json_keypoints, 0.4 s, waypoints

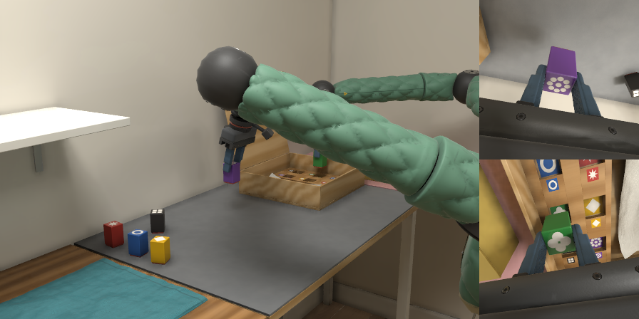R 785 -377 104, 0 0 -100, 0 100 0, 35. L 832 64 147, 26 1 -97, -1 100 0, 35. Base. Camera -121 1277 564, 59 -77 -25, -80 -60 -1
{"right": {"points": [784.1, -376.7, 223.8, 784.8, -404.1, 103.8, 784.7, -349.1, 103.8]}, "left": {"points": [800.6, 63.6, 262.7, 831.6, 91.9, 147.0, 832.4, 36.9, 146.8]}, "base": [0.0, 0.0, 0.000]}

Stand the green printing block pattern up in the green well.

{"right": {"points": [784.2, -377.2, 197.7, 784.9, -400.5, 77.7, 784.8, -353.6, 77.8]}, "left": {"points": [802.4, 50.7, 262.6, 833.6, 73.9, 146.9, 833.9, 28.8, 146.7]}}
